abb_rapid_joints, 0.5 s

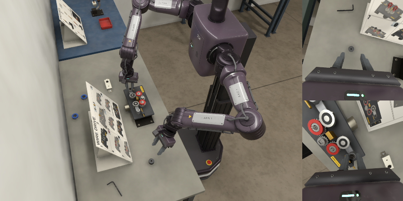R joints 99 20 -128 92 -54 7 -90, 483 -105 102, 0 1 -100, 95 -31 0, 22. L joints 86 87 -117 125 -43 -36 -51, 407 355 122, 42 11 -90, 25 -97 0, 50. Torso joints 895. Base. Camera 551 923 1224, -12 -62 -77, -98 20 0
T_ROB_R: MoveAbsJ [99.0,19.9,-128.3,91.8,-54.0,7.4,-90.2], vmax, fine, tool0;
T_ROB_R: g_MoveTo 22.2;
T_ROB_L: MoveAbsJ [85.7,86.7,-116.8,125.2,-42.9,-36.0,-50.6], vmax, fine, tool0;
T_ROB_L: g_MoveTo 49.6;
Set_torso [894.6];
Set_base [0.0,0.0,0.0];

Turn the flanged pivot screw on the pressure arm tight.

T_ROB_R: MoveAbsJ [100.3,18.9,-130.1,91.8,-52.8,8.7,-99.8], vmax, fine, tool0;
T_ROB_R: g_MoveTo 0.0;
T_ROB_L: MoveAbsJ [83.5,86.7,-114.1,125.3,-43.6,-35.9,-50.3], vmax, fine, tool0;
Set_torso [891.6];
